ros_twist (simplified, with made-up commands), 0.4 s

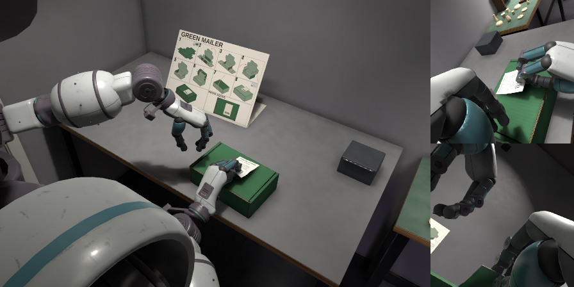R 630 29 118, 94 -6 -34, 34 -3 94, 0, tips 21 49 152, 33 65 154, 9 67 154. L 608 172 162, 0 1 -100, -70 72 1, 26, tips 22 -35 153, 30 -81 155, 6 -81 154. Base. Camera -34 -365 900, 62 43 -66, 58 -81 2

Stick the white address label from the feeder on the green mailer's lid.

right_twist: {linear: {x: -0.015, y: 0.002, z: -0.035}, angular: {x: 0.00, y: 0.00, z: 0.00}}
right_gripper: {position: 0.000}
right_thumb: {thumb_x: 0.000, thumb_y: 0.000, thumb_z: 0.000}
right_index: {index_x: 0.000, index_y: 0.000, index_z: 0.000}
right_middle: {middle_x: 0.000, middle_y: 0.000, middle_z: 0.000}
left_twist: {linear: {x: 0.163, y: -0.163, z: 0.037}, angular: {x: 0.00, y: 0.01, z: -1.07}}
left_gripper: {position: 0.026}
left_thumb: {thumb_x: 0.000, thumb_y: 0.000, thumb_z: 0.000}
left_index: {index_x: 0.000, index_y: 0.000, index_z: 0.000}
left_middle: {middle_x: 0.000, middle_y: 0.000, middle_z: 0.000}
cmd_vel: {linear: {x: 0.000, y: 0.000}, angular: {z: 0.000}}
